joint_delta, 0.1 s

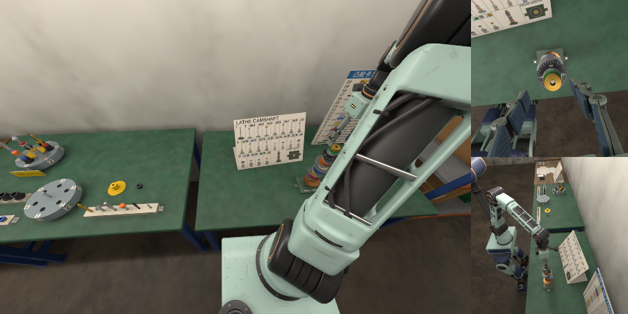R joints 32 20 -8 97 3 64 130, 404 -301 375, -1 0 -100, 15 -99 0, 70. Torso joints 435. Base. Camera -4 131 805, 62 -4 -78, -6 -100 0

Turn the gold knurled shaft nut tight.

R501447506517490534440499 B500500500
